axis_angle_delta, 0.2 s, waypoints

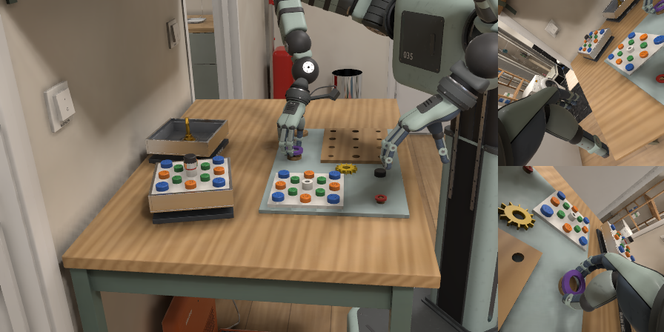R 401 -130 37, 0 -1 -100, 82 57 0, 41, tips 13 13 104, 20 66 105, 5 67 105, -8 34 52. L 415 339 182, 1 0 -100, -90 44 -1, 81, tips 13 10 103, 18 -89 104, 3 -89 105, -11 -90 102. Base. Camera 1006 1014 563, -35 -84 -40, -91 41 -5

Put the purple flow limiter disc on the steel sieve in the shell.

right position: 1.6 -1.3 1.7; rotation: -0.50 0.62 0.61 0.1; gripper: 2.7; thumb: 0.1 1.3 -0.2; index: -0.1 -0.7 -0.1; middle: 0.0 -0.8 -0.2; ring: 0.0 0.0 -0.2
left position: 0.0 0.0 0.0
